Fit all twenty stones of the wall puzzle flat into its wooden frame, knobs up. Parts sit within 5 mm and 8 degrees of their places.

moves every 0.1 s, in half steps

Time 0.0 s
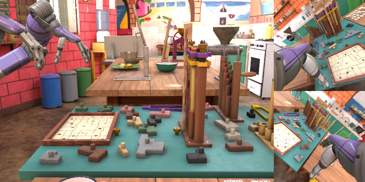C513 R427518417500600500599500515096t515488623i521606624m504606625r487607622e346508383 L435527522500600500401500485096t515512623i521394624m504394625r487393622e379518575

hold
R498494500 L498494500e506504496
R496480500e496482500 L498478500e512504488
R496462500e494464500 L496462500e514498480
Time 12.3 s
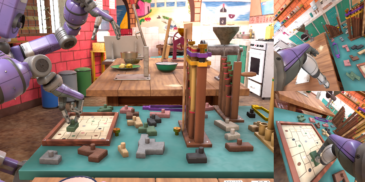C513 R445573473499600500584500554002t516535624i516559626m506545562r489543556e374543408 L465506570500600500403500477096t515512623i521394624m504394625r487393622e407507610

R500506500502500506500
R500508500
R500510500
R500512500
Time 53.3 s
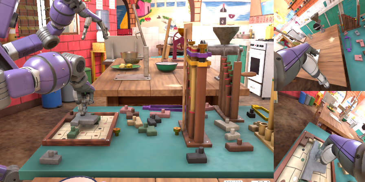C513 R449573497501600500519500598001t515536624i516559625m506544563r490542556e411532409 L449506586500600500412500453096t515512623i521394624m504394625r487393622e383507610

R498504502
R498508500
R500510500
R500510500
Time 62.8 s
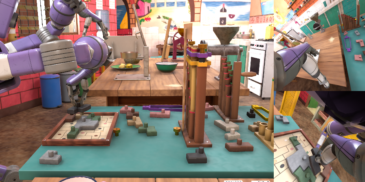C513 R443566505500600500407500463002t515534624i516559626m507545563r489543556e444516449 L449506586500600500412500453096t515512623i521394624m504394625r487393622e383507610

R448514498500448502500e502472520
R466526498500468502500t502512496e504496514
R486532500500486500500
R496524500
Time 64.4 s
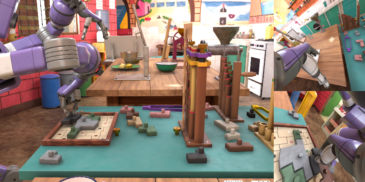C513 R435577504500600501422500437002t516534624i516559626m507545563r489543556e446515452 L449506586500600500412500453096t515512623i521394624m504394625r487393622e383507610

R500510500
R500510500
R500508500
R500504500
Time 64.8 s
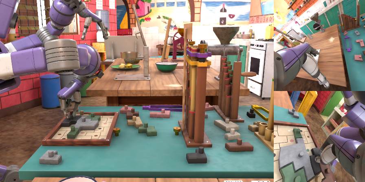C513 R435579504500600501422500437002t516534624i516559626m507545563r489543556e446516453 L449506586500600500412500453096t515512623i521394624m504394625r487393622e383507610

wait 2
R500500500t501509497i501491497
Rt500503499i500497499
Rt500499500i500501500
Rt500499500i500502500
Rt500498500i500502500
Rt500498500i500502500
Rt500497500i500503500
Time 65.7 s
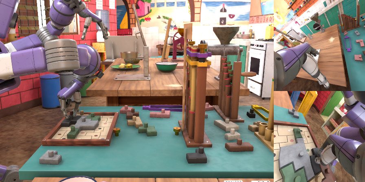C513 R435579504500600501422500437008t515531624i516562626m507545563r489543556e446516453 L449506586500600500412500453096t515512623i521394624m504394625r487393622e383507610

Rt500498500m500500502r500499502
Rm500500504r500499505
Rm500499504
Rm499499507r501499506
Rm499500504r501499505
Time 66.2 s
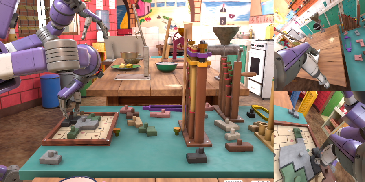C513 R435579504500600501422500437009t515530624i516564626m507544568r489541561e446516453 L449506586500600500412500453096t515512623i521394624m504394625r487393622e383507610

Rm499501504r501499505
Ri499500500m500500502
Rm500500502
R500496500m500500502
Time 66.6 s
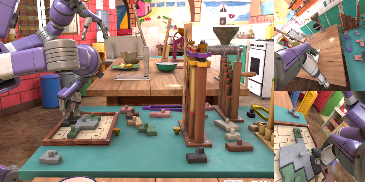C513 R435579504500600501422500437009t515530624i515564626m506544572r490540566e446516453 L449506586500600500412500453096t515512623i521394624m504394625r487393622e383507610

R500474496500502500500m500500502
R500456488500510500500t500497500i500503500
R500456466500532500500
R502470446500552500500m500500501
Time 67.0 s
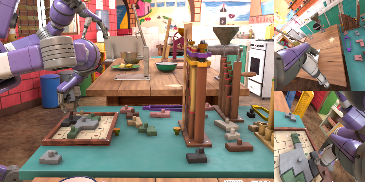C513 R435572501500600501416501446012t515528624i515566626m506544574r490540566e443514447 L449506587500600500412500453096t515512623i521394624m504394625r487393622e383507610

R502486434500562502500
R502496430500566502500t500499500
R502500428500566500500
R502500428498566500500
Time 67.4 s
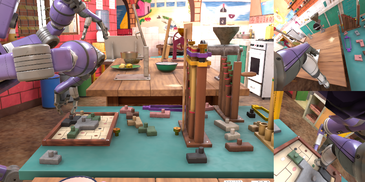C513 R436570489500600502401500484014t515527624i515567626m506544574r490540566e432519426 L449506586500600500412500453096t515512623i521394624m504394625r487393622e383507610

R502500430498566500500
R504500428498568500500
R502500428500566500500
R502500428500566500500e414552445
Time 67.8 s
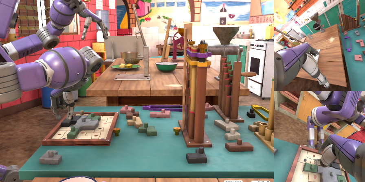C513 R437570473501600501405500532014t515526624i515567626m506544574r490540566e415530411 L449506586500600500412500453096t515512623i521394624m504394625r487393622e383507610

R502500430500566502500
R504500430498566502500
R504500428498568500500
R502500430498566500500
